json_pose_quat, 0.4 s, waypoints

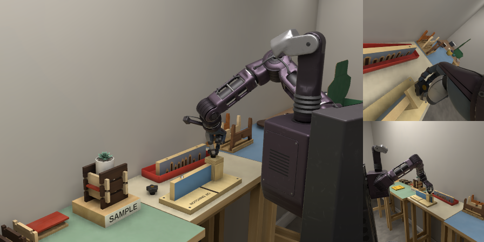R 507 -51 124, 2 0 -100, 60 -80 1, 21, tips 1 26 103, 21 58 105, 0 60 105, -8 36 47, -18 35 43. Base. Camera -636 802 641, 81 -51 -28, -53 -85 1
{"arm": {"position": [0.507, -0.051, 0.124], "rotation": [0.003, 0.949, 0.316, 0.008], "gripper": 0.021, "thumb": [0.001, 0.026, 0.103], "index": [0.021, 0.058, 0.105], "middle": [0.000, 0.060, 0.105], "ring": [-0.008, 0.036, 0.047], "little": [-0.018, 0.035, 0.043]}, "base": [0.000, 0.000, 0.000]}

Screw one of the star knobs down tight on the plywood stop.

{"arm": {"position": [0.503, -0.054, 0.124], "rotation": [-0.001, 0.937, 0.349, -0.002], "gripper": 0.006, "thumb": [0.000, 0.026, 0.103]}}
